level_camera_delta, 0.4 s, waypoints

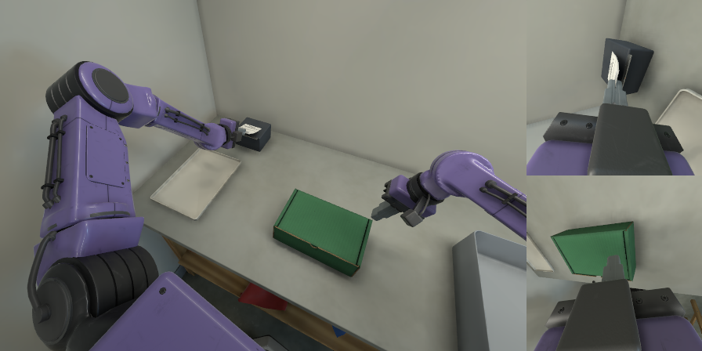R 293 505 314, -30 94 17, 83 34 -45, 0. L -84 544 703, 38 50 78, -22 87 -45, 0. Base. Head 34 49. Camera 662, 0 75 66, 100 0 0

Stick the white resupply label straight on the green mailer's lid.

R500500500 L518447410500501500499 B500500500 E499500
